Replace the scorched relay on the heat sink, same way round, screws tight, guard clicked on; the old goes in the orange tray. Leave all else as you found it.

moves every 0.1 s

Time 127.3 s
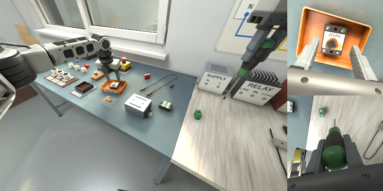C542 R573529323500600500600500500029e610499267 L455582380503599517598501478059e415528310 E506542

L528461484498528505500
L539473478497535506500
L548485473497539506500e519489505
L553495470497539505500e523492506
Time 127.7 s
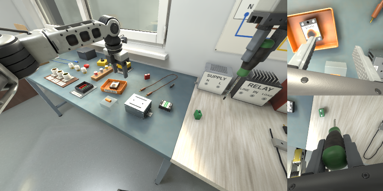C542 R573530323500600500600500500029e610499267 L471570371502599512576506435064e421523311 E506542

L555499469497539505500
L556501469497539504500
L556500468497540503500
L555501468497540503500
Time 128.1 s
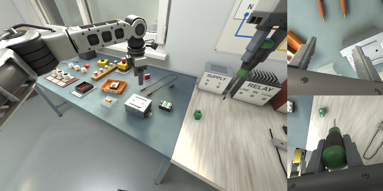C542 R573530323500600500600500500029e610499267 L494570358501600507526506404064e434522314 E506542

L555501469497539502500e540498502
L555503470497539502500e542497499
L548508473497536501500e538504498
L537516479497530501500e530510497
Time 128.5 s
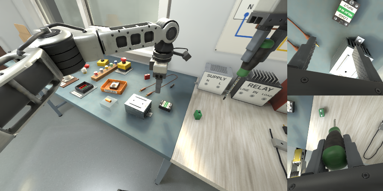C542 R573530323500600500600500500029e610499267 L517572345500600502470502405064e451522314 E506542

L523519487498520500500
L510516494500510500500
L502510498500504500500
L500504500
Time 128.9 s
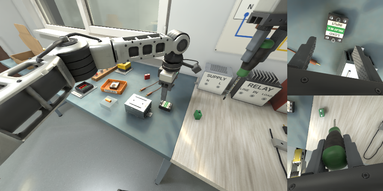C542 R573530323500600500600500500029e610499267 L523578342500600500451500413064e457526314 E506542

hold
hold
hold
L501506500
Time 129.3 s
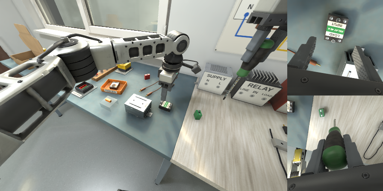C542 R573530323500600500600500500029e610499267 L523578342500600500451500413064e457526314 E506542

L502514499
L504525498
L505532498
L504532498
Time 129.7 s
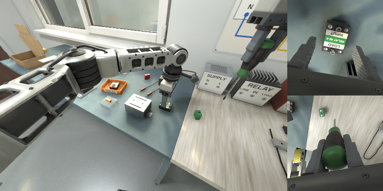C542 R573530323500600500600500500029e610499267 L525590341500600500451500413064e458531314 E506542

L502526499
L501518499
L500511500
hold
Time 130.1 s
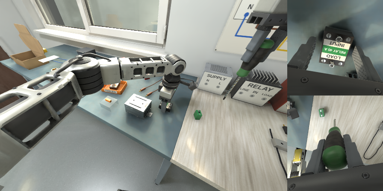C542 R573530323500600500600500500029e610499267 L526597341500600500451500413064e459536314 E506542

hold
L500500500500500500460
L500500500500500500460
L500500500500500500460
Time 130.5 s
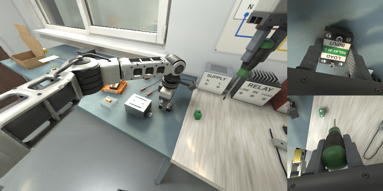C542 R573530323500600500600500500029e610499267 L525597341500600500451500413043e459536314 E506542

L500500500500500500490
L500500500500500500490
L500500500500500500490
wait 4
L500494500
L499486500e499490501
L495472499e494481503
L489461499
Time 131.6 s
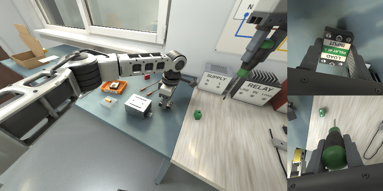C542 R573530323500600500600500500029e610499266 L525591341500600500451500413043e458532314 E506542

L481454498
L472454497
L462464496
L455477495
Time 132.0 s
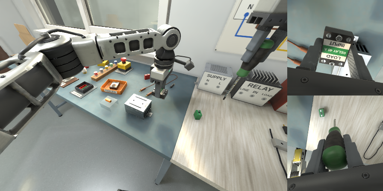C542 R573530323500600500600500500029e610499267 L513573339500600500451500413043e445523315 E506542

L450492495e451496497
L450504494e451500494
L463515495
L478520497
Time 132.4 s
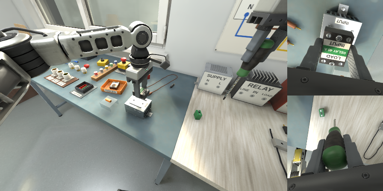C542 R573530323500600500600500500029e610499267 L494573337500600500452500413043e426523313 E506542

L491518499
L497513500
hold
L500502500
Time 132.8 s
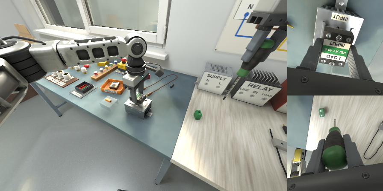C542 R573530323500600500600500500029e610499266 L491579337500600500451500413043e423527313 E506542

hold
hold
L501501500
L501502500
L501503500
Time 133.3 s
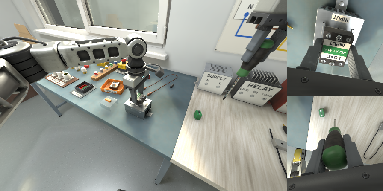C542 R573530323500600500600500500029e610499266 L492580337500600500451500413043e424527313 E506542

L501503500500501500500
L500505500
L500506500
L500506500
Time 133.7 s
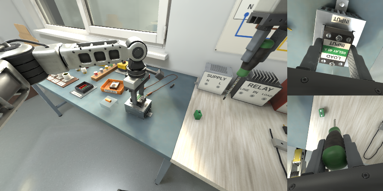C542 R573530323500600500600500500029e610499266 L492582337500600500451500413043e424528313 E506542

L500505500
L500503500
hold
hold
L500502500500500500513
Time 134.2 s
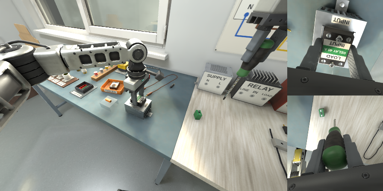C542 R573530323500600500600500500029e610499267 L492583337500600500451500413043e424529313 E506542

hold
L500501500
hold
R495499501 L500496500
